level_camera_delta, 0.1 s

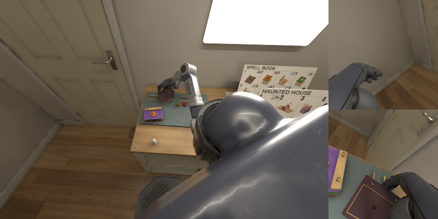R 15 538 556, 0 100 0, -92 0 39, 84, tips 15 -1 125, 24 99 126, 6 98 125, -10 43 56, -22 42 51. L -478 328 -125, -14 93 33, 91 25 -32, 96, tips 15 12 123, 21 -106 124, 4 -106 125, -13 -107 122, -28 -104 102. Base. Head -41 52. Camera 627, 0 79 62, 100 0 0

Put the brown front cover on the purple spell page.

R483498474500530501485t500518501i499491502m500491500r500500500l501499501 L500500500500500500500 B500500500 E500500
